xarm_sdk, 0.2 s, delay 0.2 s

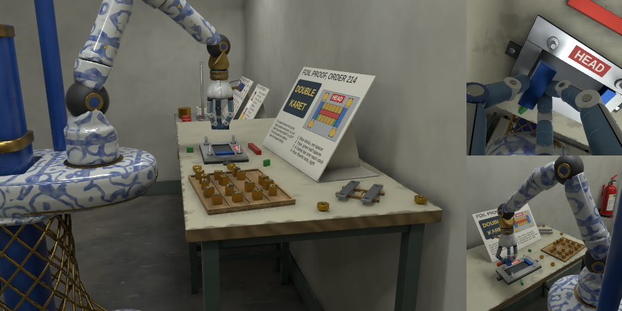R 438 183 88, 0 5 -100, 0 -100 -5, 13, tips 0 -27 146, 7 5 148, -7 5 147. Base. Camera 291 -1189 359, 13 96 -26, 99 -14 -2
arm.set_servo_cartesian([437.5, 183.1, 88.1, -177.3, -0.2, 0.0])
arm.set_gripper_position(79)
arm.move_thumb(0.0, -26.6, 145.8)
arm.move_index(7.4, 4.6, 147.6)
arm.move_middle(-7.0, 4.8, 146.7)
base.move(0.0, 0.0, 0.0)

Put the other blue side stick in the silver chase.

arm.set_servo_cartesian([437.1, 184.1, 69.4, -172.4, -1.2, 0.5])
arm.set_gripper_position(0)
arm.move_thumb(0.0, -16.9, 142.1)
arm.move_index(5.5, -2.1, 145.4)
arm.move_middle(-4.1, -2.0, 143.5)
base.move(0.0, -0.1, 0.0)
